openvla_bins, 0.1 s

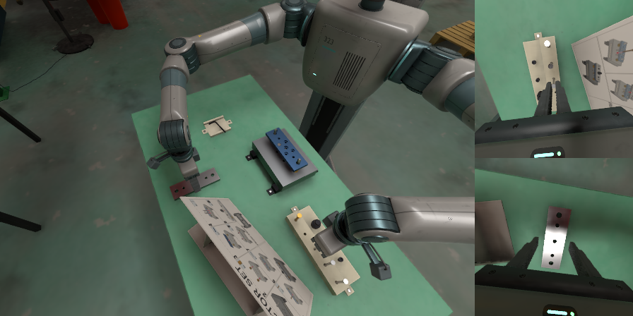R -163 78 772, 1 54 84, -46 -75 48, 78. L 238 243 592, 1 53 85, -89 39 -23, 10. Base. Camera 741, -1 -54 -84

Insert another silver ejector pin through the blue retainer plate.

128 128 128 128 128 128 155 128 124 122 128 127 128 1 128 128 128
